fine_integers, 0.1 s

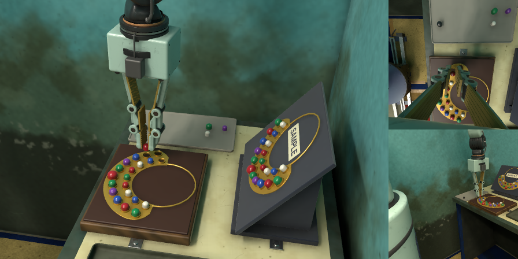R 728 327 74, 0 0 -100, 99 -13 0, 13. Camera 933 -467 639, -11 83 -55, 99 15 3
72765,32655,7396,-23586,-20731,13,1304

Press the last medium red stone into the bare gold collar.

72785,32737,6896,-23601,-20716,-34,30
